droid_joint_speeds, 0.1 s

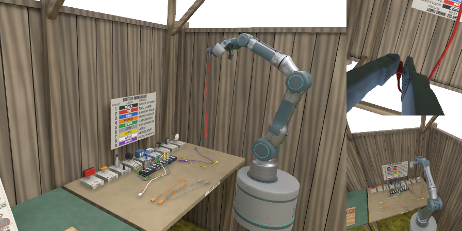R joints 12 -23 87 2 41 -2, 463 -89 1636, 95 -18 -26, 19 98 -1, 10. Torso joints 188. Base. Camera -196 1503 1619, 48 -85 -23, -87 -50 5

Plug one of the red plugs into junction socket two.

[0.00, 0.00, 0.00, 0.00, 0.00, 0.00, 0.94, 0.000, 0.000, 0.000, 0.00]
